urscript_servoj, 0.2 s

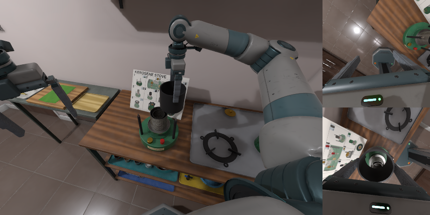R joints 97 49 -80 111 -80 103 -8, 551 -267 337, -1 0 -100, -94 33 0, 125. L joints 107 45 -81 120 -69 102 -91, 483 205 396, 0 0 -100, 20 -98 0, 128. Torso joints 779. Base. Camera 132 -31 687, 66 -27 -70, -37 -93 0
servoj([1.7005, 0.8605, -1.3973, 1.9377, -1.3910, 1.7953, -0.1317]) # right
rq_move(6) # right
servoj([1.8721, 0.7852, -1.4128, 2.0877, -1.1958, 1.7764, -1.5856]) # left
rq_move(0) # left
set_torso([0.779])
set_base([0.000, 0.000, 0.0000])

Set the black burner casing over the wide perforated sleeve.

servoj([1.7130, 0.7353, -1.4107, 1.9238, -1.3792, 1.7661, -0.0287]) # right
rq_move(26) # right
servoj([1.8693, 0.7863, -1.4139, 2.0915, -1.1985, 1.7731, -1.5840]) # left
set_torso([0.780])
set_base([0.000, 0.000, 0.0006])
